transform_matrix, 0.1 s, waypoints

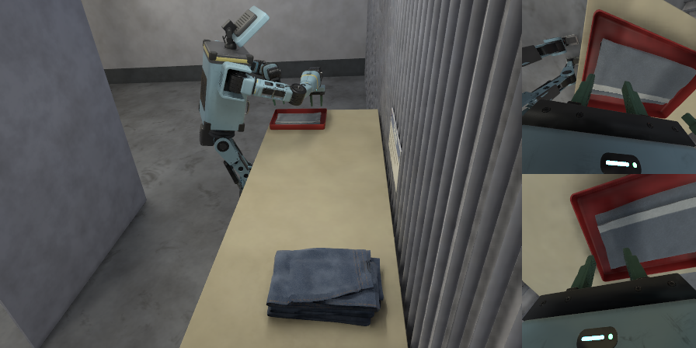R 544 -68 131, 3 1 -100, -90 44 -2, 50. L 333 77 128, 9 -4 -100, 93 -34 10, 50. Base. Camera -255 -2263 1127, 14 83 -54, 97 -23 -10
right matrix: -0.435 -0.900 0.025 0.544 -0.900 0.435 0.007 -0.068 -0.018 -0.019 -1.000 0.131; gripper: 0.050
left matrix: 0.347 0.934 0.090 0.333 0.938 -0.345 -0.037 0.077 -0.004 0.097 -0.995 0.128; gripper: 0.050
base: 0.000 0.000 0.000

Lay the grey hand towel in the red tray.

right matrix: -0.400 -0.916 0.018 0.522 -0.917 0.400 0.001 -0.094 -0.008 -0.016 -1.000 0.148
left matrix: 0.341 0.936 0.085 0.353 0.940 -0.339 -0.036 0.095 -0.004 0.092 -0.996 0.147
base: 0.000 0.000 -0.001
